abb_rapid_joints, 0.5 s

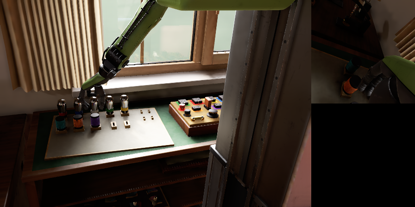R joints -47 57 74 -4 76, 187 -580 119, -4 -2 -100, 89 -45 -3, 42, tips 15 18 125, 23 75 126, 6 75 125, -10 40 66. Torso joints 937. Base. Camera 274 365 569, -31 -85 -43, -95 32 3
MoveAbsJ [-46.8,56.8,74.2,-4.2,76.2], vmax, fine, tool0;
g_MoveTo 41.8;
Set_thumb [14.9,18.2,124.6];
Set_index [23.3,75.0,125.6];
Set_middle [6.5,75.1,125.2];
Set_ring [-10.1,40.3,65.7];
Set_torso [936.7];
Set_base [0.0,0.0,0.0];

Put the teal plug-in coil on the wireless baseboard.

MoveAbsJ [-46.5,56.7,74.1,-4.3,76.0], vmax, fine, tool0;
g_MoveTo 41.7;
Set_thumb [15.3,18.8,124.8];
Set_middle [6.6,75.0,125.1];
Set_ring [-10.1,40.6,65.4];
Set_base [12.1,0.0,0.0];
